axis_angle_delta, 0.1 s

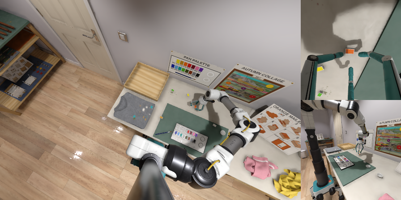R 566 -219 844, -5 13 -99, -97 24 8, 51, tips 0 -32 200, 28 16 199, -28 16 199. Base. Camera 28 14 2039, 33 15 -93, 40 -92 -1

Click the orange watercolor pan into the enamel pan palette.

position: 0.1 0.0 -0.2; rotation: -0.24 -0.93 -0.26 0.4; gripper: 5.2; thumb: 0.0 0.1 0.0; index: 0.0 0.0 0.0; middle: 0.0 0.0 0.0
base: 0.0 0.0 0.0
